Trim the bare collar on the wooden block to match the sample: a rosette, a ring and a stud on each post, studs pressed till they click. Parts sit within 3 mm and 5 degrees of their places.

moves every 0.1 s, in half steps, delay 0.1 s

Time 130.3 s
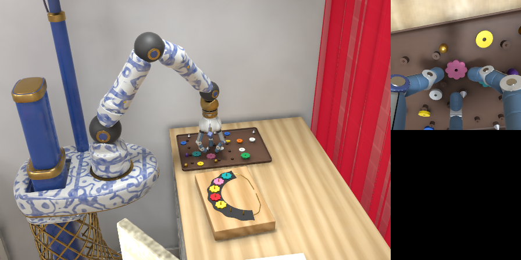C532 R509751620500600500416500553037t500473646i523513646m477513646e460631588

R500528500
R500530500
R500524500
R500516500
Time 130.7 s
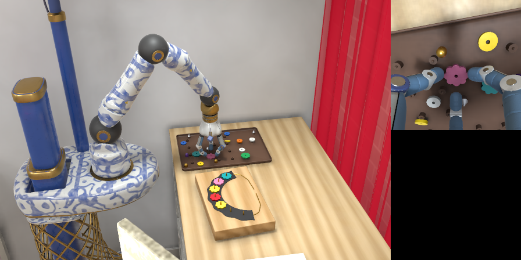C532 R509757620500600500415500553037t500473646i523513646m477513646e464633589

R500508500
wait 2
R500500500
hold
Rt500502500i499499500m501499500
Rt500504500i497498500m503498500
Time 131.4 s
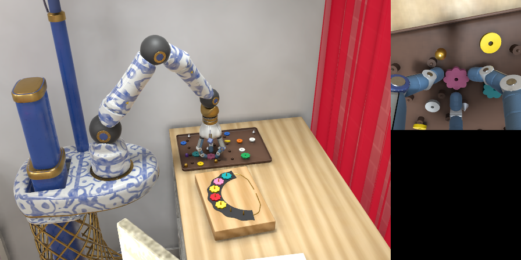C532 R509758620500600500415500553037t500473646i523513646m477513646e465634589

Rt500504500
Rt500504500i497498500m503498500
Rt500504500i497498500m503498500
Rt500504500i497498500m503498500
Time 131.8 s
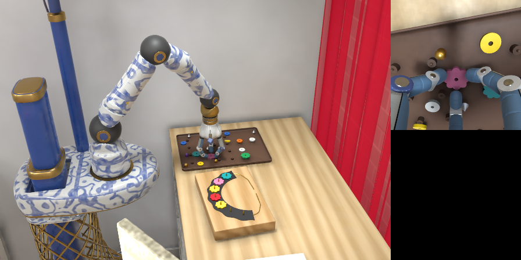C532 R509758620500600500415500553028t500479646i520511646m481511646e465634589

Rt500504500i497498500m503498500
Rt500504500i497498500m504498500
Rt500504500i497498500
Rt500502500i499500500m501499500
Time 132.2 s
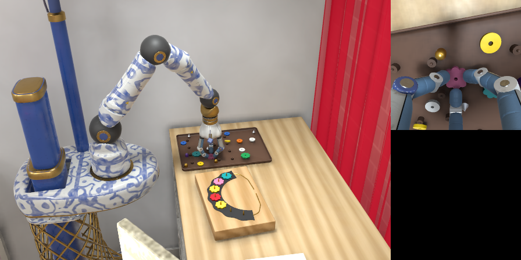C532 R509758620500600500415500553022t500482647i517510646m483510647e465634589

Rt500502498i496498498m504498498
Rt500506497i492496496m508495496
Rt500507496i490495495m510494495
R500492500
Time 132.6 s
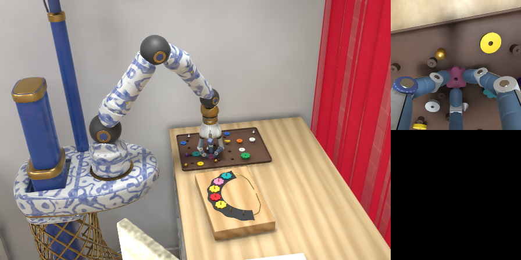C532 R509758620500600500415500553022t500482646i517510646m484510647e465634589

R499482498
R500472491t500507497
R503466479500504500500
R506460460500508500500
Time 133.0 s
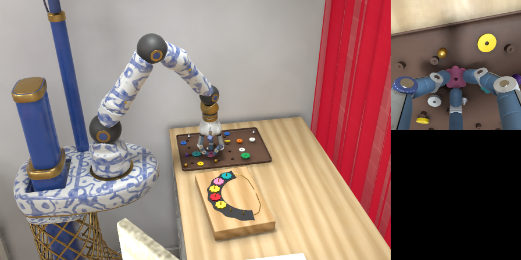C532 R509753617500600500416500554022t500483646i517510646m484510647e461631587

R508454441500512500500
R512452422500516500500
R514452407501518502500
R515456400499518503500
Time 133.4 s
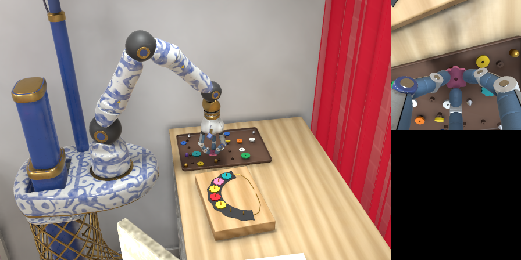C532 R511742601500600501423500564022t500483646i517510646m484509647e452626580

R516464396498518501500
R517470395500518500500
R516474393500518500500
R516480391498518501500
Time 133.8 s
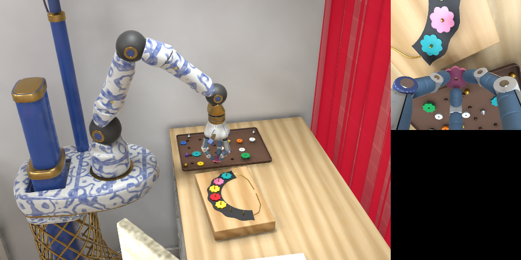C532 R514736581500600501431499573022t500483646i517510646m484509647e448625576

R516484393498518501500
R516490391498520501500
R516492391497520499500
R516494393497518499500
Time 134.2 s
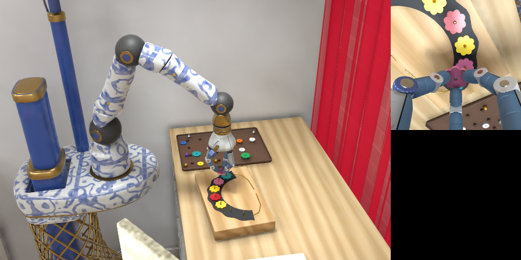C532 R517733557500600501443499582022t500483646i517510646m484509647e448626569

R516494393500518500500
R515496400500516500500
R512500413497514499500
R510500431497512499500
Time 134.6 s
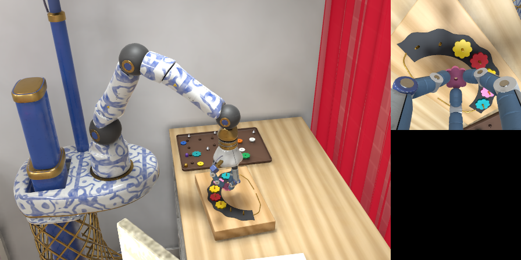C532 R520732532500600501455499589022t500483646i517510646m484509647e453631559

R507500448499510498500
R504500471
hold
R500500500498500501500
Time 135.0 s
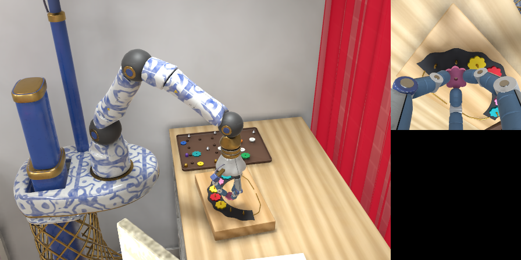C532 R521732525500600500459500591022t500483646i517510646m484509647e454633556

hold
hold
R499522503500504500500
R499546503500506500500
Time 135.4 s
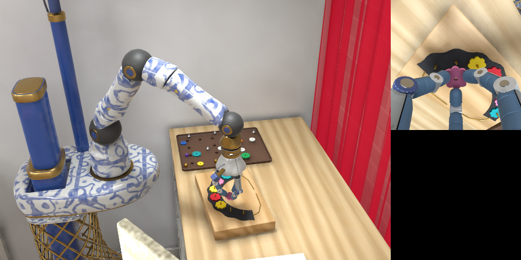C532 R521732525500600500459500591022t500483646i517510646m484509647e455633556

R501548502
R501538502
R501528502
R500522500
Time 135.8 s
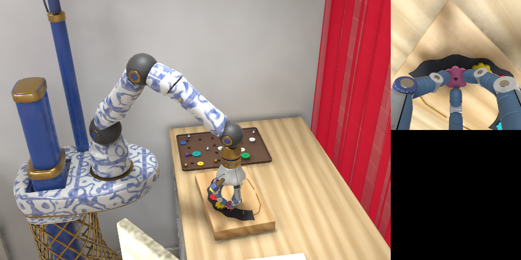C532 R521742526500600500461500592022t500483646i517510646m484509647e458635554

R500520500
R500518500
R500514500
R500512500
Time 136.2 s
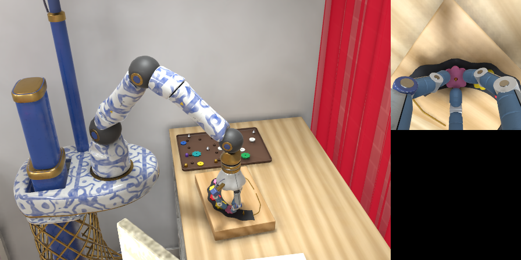C532 R521747526500600500461500592022t500482646i517510646m484509647e460637553

hold
hold
hold
Rt500506498i492496496m508495496
Rt500500499i497499498m502499498
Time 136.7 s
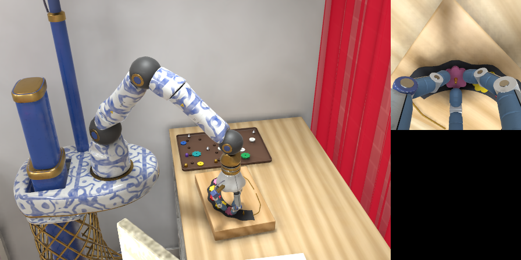C532 R521748526500600500461500592022t500482646i517510646m484509647e460638553

Rt500493500i504502500m496502500
Rt500491500i506504500m494504500
Rt500491501i507504501m493504501
Rt500496500i504502500m496503500
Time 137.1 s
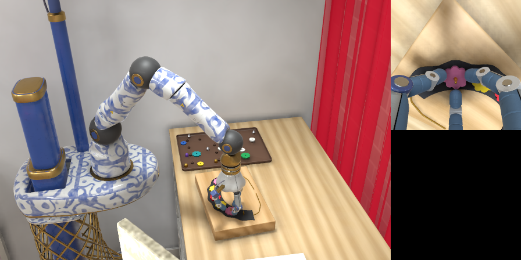C532 R521748526500600500461500592034t500474646i522512646m479512647e460638553

Rt500499500i501501500
hold
R500492500
R500476500
R497468512500504500500
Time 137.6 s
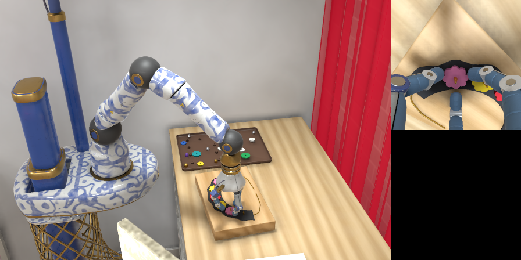C532 R521747526500600500461500592037t500473646i523513646m477513646e460637553

R491470533500508500500
R481480559500512500500
R475490584500518500500
R473496599500522500500
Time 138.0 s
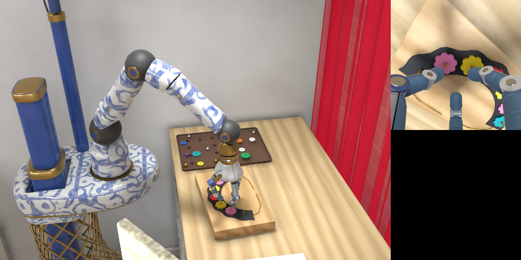C532 R519741533500600500466501594037t500473646i523513646m477513646e456633558

R470502602501524502500
R468504603503524501500
R471506604503524501500
R469508605503524501500
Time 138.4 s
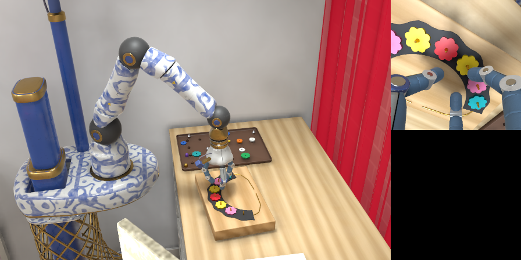C532 R513741555501600499483501599037t500473646i523513646m477513646e451627569

R468508603501522502500
R470508602501522502500
R471510604503524501500
R470512602503524501500
